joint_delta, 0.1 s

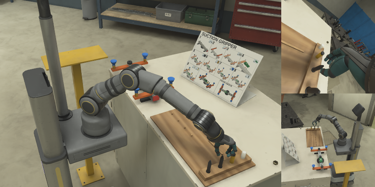R joints 48 41 -12 70 41 44 -57, 445 -437 1009, 0 0 -100, 93 -36 0, 24, tips 13 21 104, 20 58 105, 5 58 105. Torso joints 576. Base. Camera -215 -1050 1885, 35 74 -57, 90 -43 1

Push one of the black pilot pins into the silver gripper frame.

R508514513516513473476501t500501500i500500500m500500500 B500500500
